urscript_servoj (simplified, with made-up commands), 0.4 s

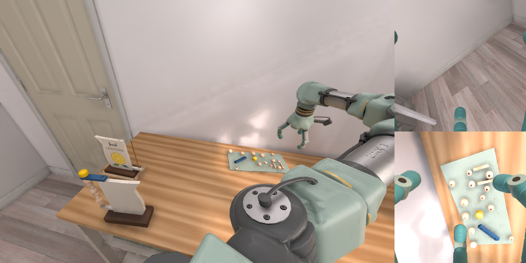R joints 68 129 -82 83 119 -88 -88, 18 -797 965, -3 -25 -97, 34 91 -24, 88, tips 0 -57 147, 43 25 147, -43 25 147. L joints 4 71 62 133 -138 106 -95, 378 487 1234, 97 4 -25, 6 -100 4, 142, tips 0 82 147, 71 -41 147, -71 -41 147. Torso joints 316. Base. Head -56 33. Camera 71 -75 1372, 47 -70 -54, -83 -56 0
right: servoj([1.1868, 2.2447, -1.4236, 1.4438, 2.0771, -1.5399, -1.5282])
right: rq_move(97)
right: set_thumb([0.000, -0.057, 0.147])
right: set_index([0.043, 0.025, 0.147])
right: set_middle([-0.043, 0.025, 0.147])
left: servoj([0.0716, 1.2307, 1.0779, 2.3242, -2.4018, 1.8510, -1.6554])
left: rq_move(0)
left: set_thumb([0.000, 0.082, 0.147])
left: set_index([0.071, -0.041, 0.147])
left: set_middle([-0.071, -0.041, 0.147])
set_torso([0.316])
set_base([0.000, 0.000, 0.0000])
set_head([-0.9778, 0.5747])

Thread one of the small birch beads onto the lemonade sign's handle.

right: servoj([1.2131, 2.1685, -1.5115, 1.4189, 2.1135, -1.5090, -1.5209])
right: rq_move(153)
right: set_thumb([0.000, -0.043, 0.147])
right: set_index([0.026, 0.015, 0.147])
right: set_middle([-0.026, 0.015, 0.147])
